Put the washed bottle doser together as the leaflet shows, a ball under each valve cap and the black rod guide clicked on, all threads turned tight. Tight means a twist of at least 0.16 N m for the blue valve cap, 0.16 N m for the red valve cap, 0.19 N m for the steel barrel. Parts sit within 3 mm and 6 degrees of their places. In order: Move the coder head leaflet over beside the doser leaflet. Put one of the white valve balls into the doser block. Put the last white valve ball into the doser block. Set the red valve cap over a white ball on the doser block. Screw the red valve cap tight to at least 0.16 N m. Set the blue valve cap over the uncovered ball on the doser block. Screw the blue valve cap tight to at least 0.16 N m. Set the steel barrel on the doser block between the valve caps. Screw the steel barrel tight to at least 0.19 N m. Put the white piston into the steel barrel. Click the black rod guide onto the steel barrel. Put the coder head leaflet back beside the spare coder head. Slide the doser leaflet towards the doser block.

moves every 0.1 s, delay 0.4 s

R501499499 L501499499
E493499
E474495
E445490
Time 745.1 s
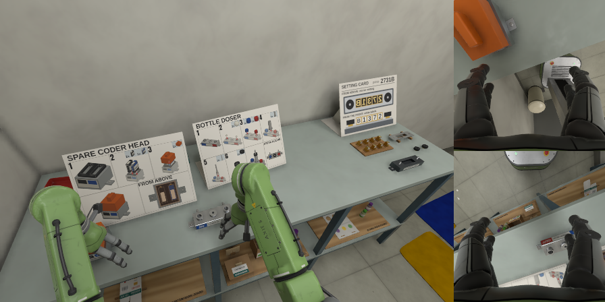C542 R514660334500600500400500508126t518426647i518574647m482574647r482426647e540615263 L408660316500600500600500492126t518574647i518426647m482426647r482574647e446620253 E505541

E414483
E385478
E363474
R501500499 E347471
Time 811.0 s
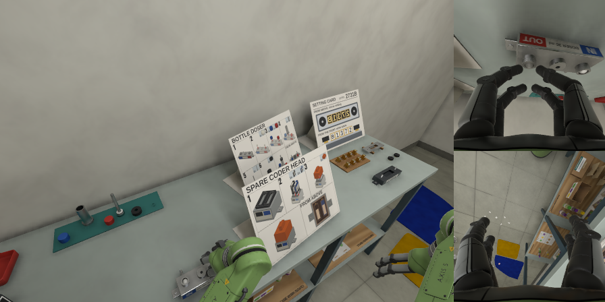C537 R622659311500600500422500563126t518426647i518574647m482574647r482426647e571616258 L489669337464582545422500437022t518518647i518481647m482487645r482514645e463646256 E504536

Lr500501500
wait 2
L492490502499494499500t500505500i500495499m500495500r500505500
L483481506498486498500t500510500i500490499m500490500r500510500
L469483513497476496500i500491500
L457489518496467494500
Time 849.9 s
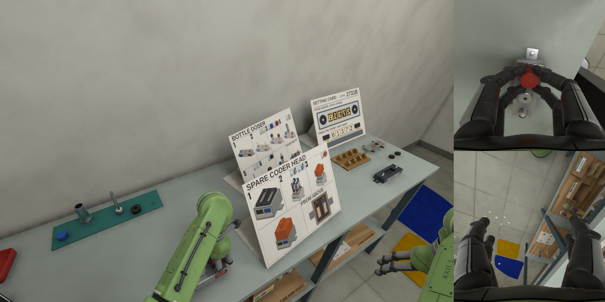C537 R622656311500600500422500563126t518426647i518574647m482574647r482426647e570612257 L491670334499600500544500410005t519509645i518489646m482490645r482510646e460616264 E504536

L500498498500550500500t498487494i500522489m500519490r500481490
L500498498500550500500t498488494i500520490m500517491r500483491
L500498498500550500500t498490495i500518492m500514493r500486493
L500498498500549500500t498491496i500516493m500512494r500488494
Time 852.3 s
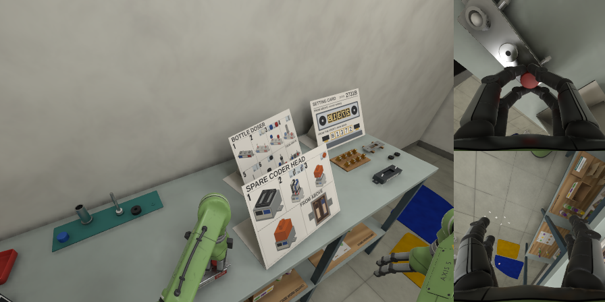C537 R622657311500600500422500563126t518426647i518574647m482574647r482426647e570614257 L491672334500600500522500598000t522503644i518488647m482498644r482508645e461631267 E504536

L498497500501515500500t496507503i500505499m500492503
L498498501500510500500r500499500
L498499501500508500500i500504499m500490504r500499500
L498499501500507500500t497509504
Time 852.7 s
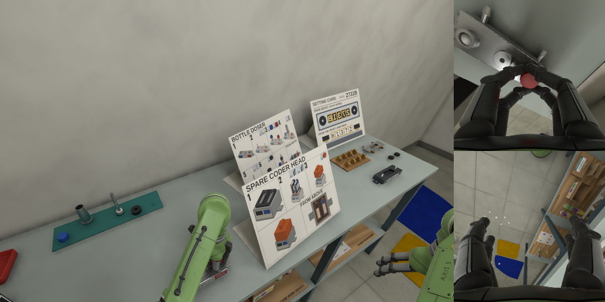C537 R622657311500600500422500563126t518426647i518574647m482574647r482426647e570614257 L491672334500600500549501587000t522502643i518486647m482500643r482511646e461632267 E504536

L498500501500507500500m500490504
L498500501500508500500
L498499500500513500500
L498499501500517500500
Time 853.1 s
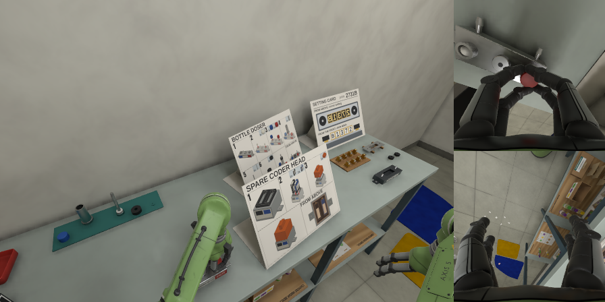C537 R622657311500600500422500563126t518426647i518574647m482574647r482426647e570614258 L492672335500600500562500578000t521500642i518486648m482500642r482513647e462633268 E504536

L498500501500520500500r500498499
L498500501500519500500
L498500501500512500500
hold
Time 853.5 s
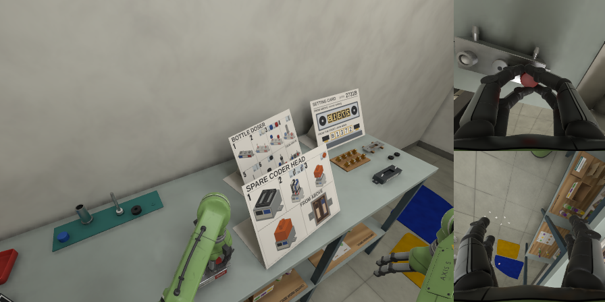C537 R622657311500600500422500563126t518426647i518574647m482574647r482426647e570614258 L491671335500600500573500568000t522500642i518485648m482501642r482514647e462634268 E504536

hold
Li500505498m500488505
L499500500
hold
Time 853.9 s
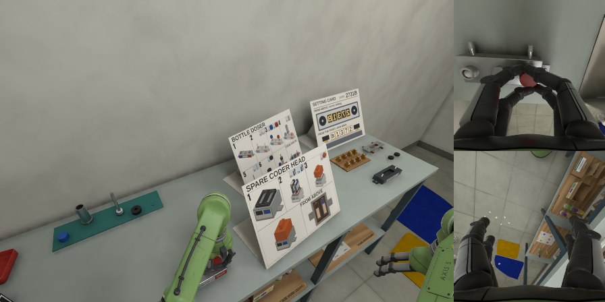C537 R622657311500600500422500563126t518426647i518574647m482574647r482426647e570614258 L491671335500600500586500551000t521498641i518485648m482502641r482514647e462635269 E504536

hold
hold
L499500499500500500500
hold
hold
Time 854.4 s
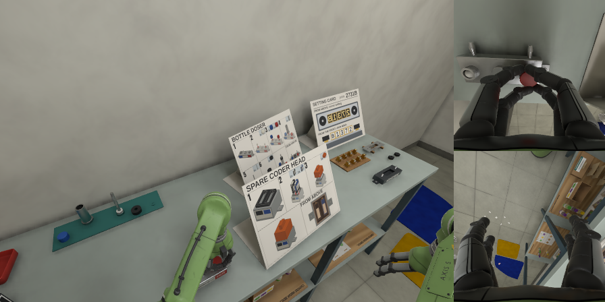C537 R622657311500600500422500563126t518426647i518574647m482574647r482426647e570614258 L492671335500600500586500551000t521500642i518485648m482501642r482514647e462634268 E504536

hold
L499499499
hold
hold
hold
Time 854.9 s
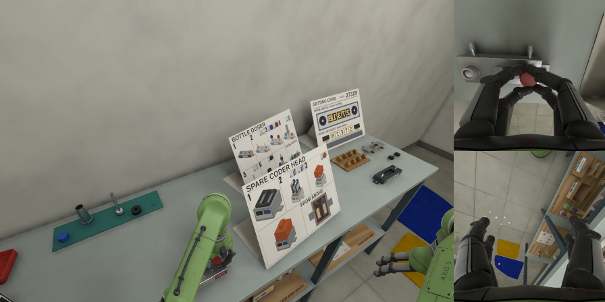C537 R622657311500600500422500563126t518426647i518574647m482574647r482426647e570614257 L492671334500600500586500551000t521500642i518485648m482501642r482514647e462634268 E504536

L499500499
Lt498510504i500503499m500488504r500499500
L498502500t497517505i500497499m500482505r500506500
Lt497525505i500489499m500473505r500513500
L497502500t497525504i500487499m500471505r500515500
L497501500500500500500t498515500i500488499m500475502
Li500494500m500489500
Lt500502500m500497500
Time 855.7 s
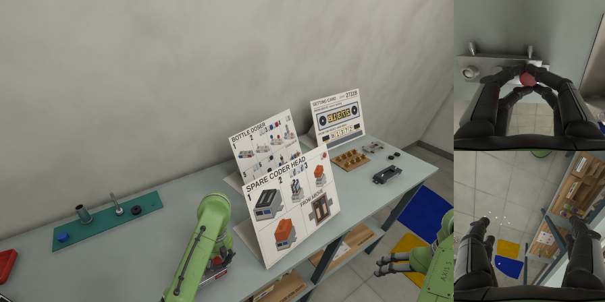C537 R622657311500600500422500563126t518426647i518574647m482574647r482426647e570614257 L492671335500600500586500551012t521510645i518482648m482497643r482516647e462634268 E504536

Lm500501500
hold
hold
hold
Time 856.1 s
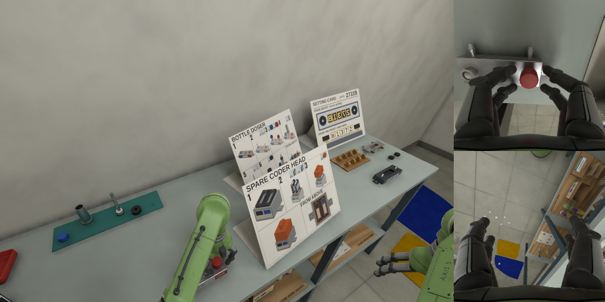C537 R622657311500600500422500563126t518426647i518574647m482574647r482426647e570614257 L491672335500600500586500551044t518530647i518470647m482469647r482529647e462635268 E504536

hold
L499494499
L499481499
L492471500500496500500
L479467504499488499500
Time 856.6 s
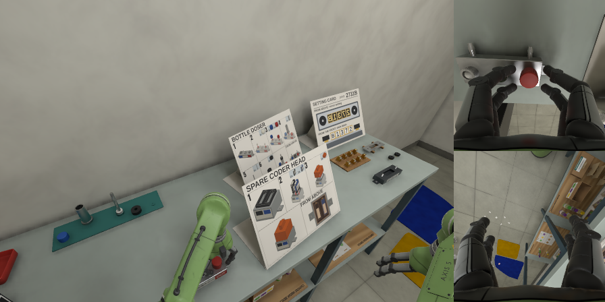C537 R622657311500600500422500563126t518426647i518574647m482574647r482426647e570614257 L491672335500600500586500551044t519530647i518470647m482470647r482530647e462635268 E504536

L466471507498481498500
L454481509498476498500
L447490510498474498500
L444494511498473498500
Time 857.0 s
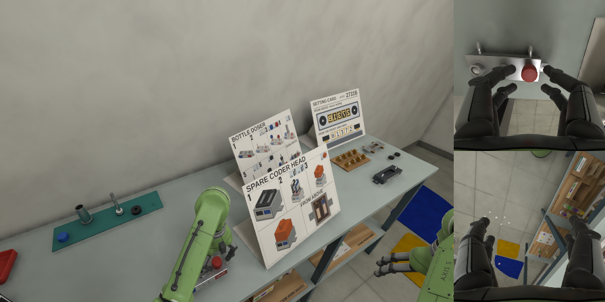C537 R622657311500600500422500563126t518426647i518574647m482574647r482426647e570614257 L490664335500600500585500553044t519530647i518470647m482470647r482530647e462629268 E504536

L445496511498473498500
L445497511499473498500
L445498511499473499500
L445499511499473499500
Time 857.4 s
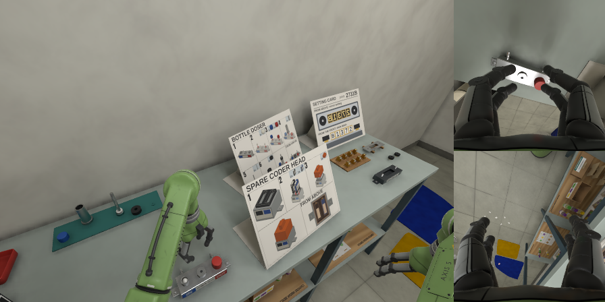C537 R622657311500600500422500563126t518426647i518574647m482574647r482426647e570614257 L469655339504600498558499581044t519530647i518470647m482470647r482530647e454619270 E504536

L445499511500473498500
L445500511501473498500
L445500510501473498500
L445501510501472498500
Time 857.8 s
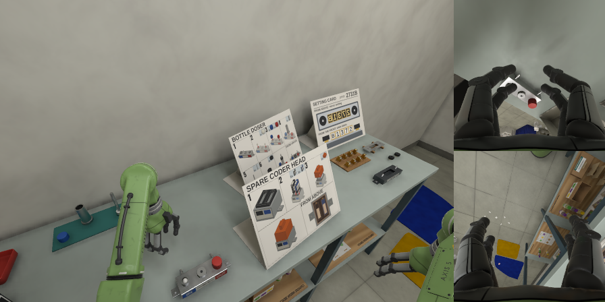C537 R622657311500600500422500563126t518426647i518574647m482574647r482426647e570614257 L446654345509600498521500598044t519530647i518470647m482470647r482530647e446616274 E504536

L446501511501472498500
L446502511502473499500
L446502511502473499500
L446502510502473499500
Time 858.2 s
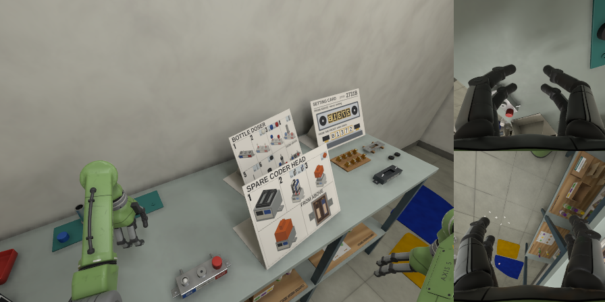C537 R622657311500600500422500563126t518426647i518574647m482574647r482426647e571614257 L425655349513599501485501599044t519530647i518470647m482470647r482530647e439615278 E504536

L446503510503473499500
L447504511503473499500
Re500501501 L447504511503472500500e475485509
L447505511503472500500
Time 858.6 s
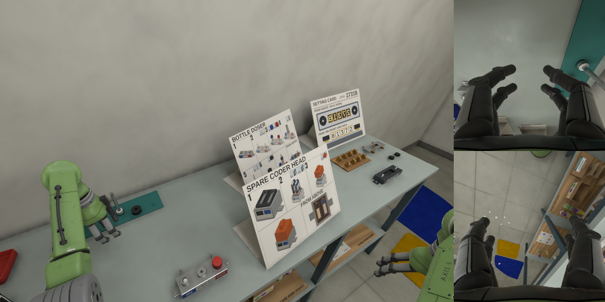C537 R622657311500600500422500563126t518426647i518574647m482574647r482426647e571614257 L401656354515599508446501584044t519530647i518470647m482470647r482530647e428613284 E504536

L447506511504473501500
L448508511504473501500
L454510510504475501500
L467513508503481501500
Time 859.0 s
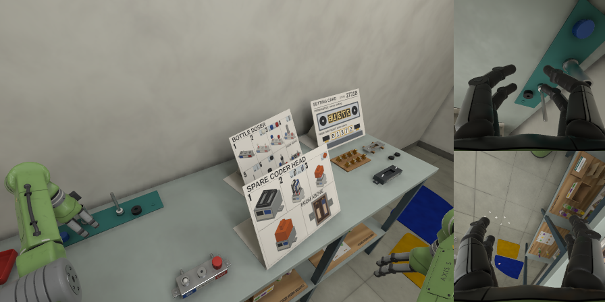C537 R622658311500600500422500563126t518426647i518574647m482574647r482426647e571615257 L375659360512598517414502550044t519530647i518470647m482470647r482530647e413607289 E504536

L481512504502488502500
L493505502
L500500501
hold
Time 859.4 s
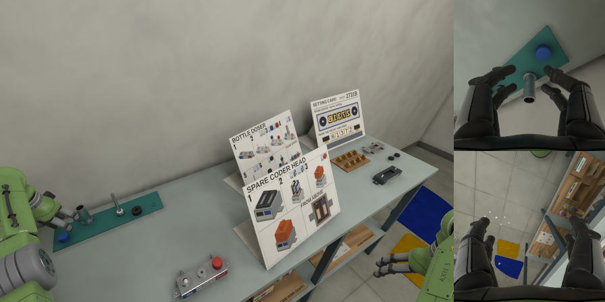C537 R622658311500600500422500563126t518426647i518574647m482574647r482426647e571615257 L355662364506597524402502518044t519530647i518470647m482470647r482530647e404603292 E504536

hold
hold
hold
L502499500500499500500
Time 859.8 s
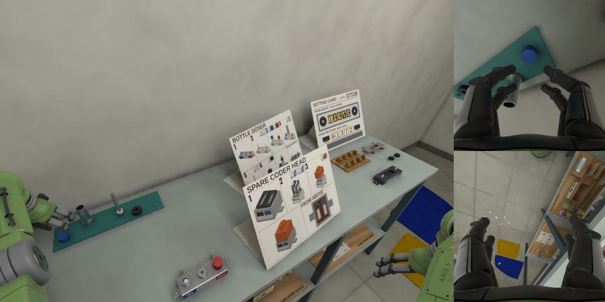C537 R622658311500600500422500563126t518426647i518574647m482574647r482426647e571615257 L350666365502597526400500508044t519530647i518470647m482470647r482530647e402603293 E504536

hold
L502499499
hold
hold
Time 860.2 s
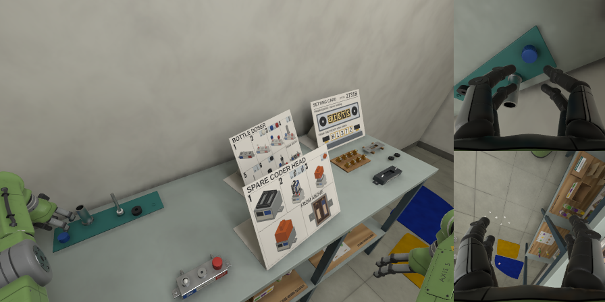C537 R622658311500600500422500563126t518426647i518574647m482574647r482426647e571615257 L350666365502597526400500508044t519530647i518470647m482470647r482530647e402603293 E504536

L501509498t500498500i500503500m500503500r500498500
L500519497t500495499i500506499m500505499r500495499
L500522497t500498500i500502500m500502500r500498500
L500519498
L501514499
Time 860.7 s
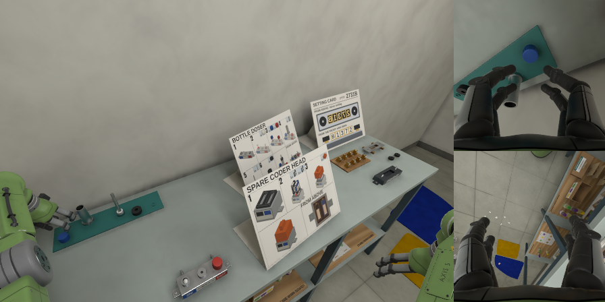C537 R622658311500600500422500563126t518426647i518574647m482574647r482426647e571615257 L350666366502597526400500507044t519530647i518470647m482470647r482530647e402603293 E504536

L501509499
hold
hold
hold
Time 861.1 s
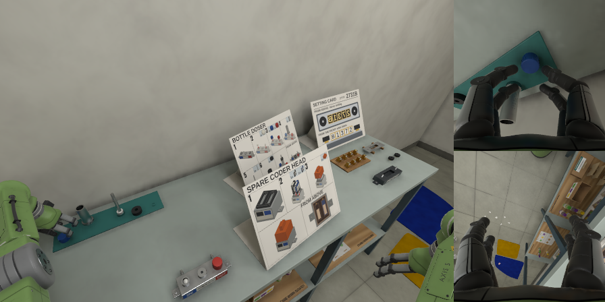C537 R622658311500600500422500563126t518426647i518574647m482574647r482426647e571615257 L350676365502597525400501507038t519527647i518473647m482473647r482527647e402607293 E504536

hold
hold
hold
hold
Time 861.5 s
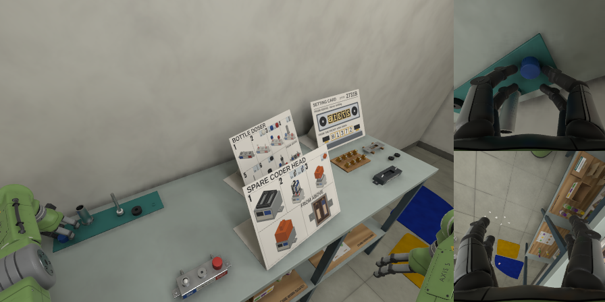C537 R622658311500600500422500563126t518426647i518574647m482574647r482426647e571615257 L350678365502597526400500507039t519527647i518473647m482472647r482527647e402607293 E504536

L500498498
hold
hold
L501499499
hold
L501499499
L501500498
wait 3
Lt500494500i500506500m500506500r500494500
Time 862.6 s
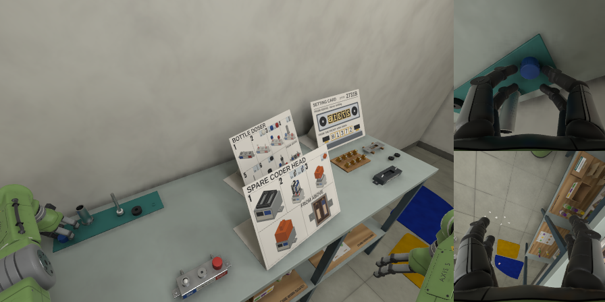C537 R622658311500600500422500563126t518426647i518574647m482574647r482426647e571615257 L350677365502597526400500507039t519527647i518473647m482472647r482527647e402607293 E504536

Lm500511500r500490500
Lt500494500i500506500m500505500r500495500
Li500506500m500505500r500495500
Lt500495498i500507498m500505498r500495498
Lt500491496i500513495m500511496r500489496
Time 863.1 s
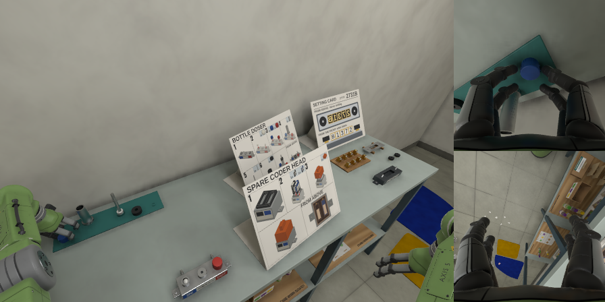C537 R622658311500600500422500563126t518426647i518574647m482574647r482426647e571615257 L350678365502597526400500507033t519524647i518475647m482475647r482524647e402607293 E504536

Lt500487495i500518493m500514494r500486494
hold
Lt500487496
hold
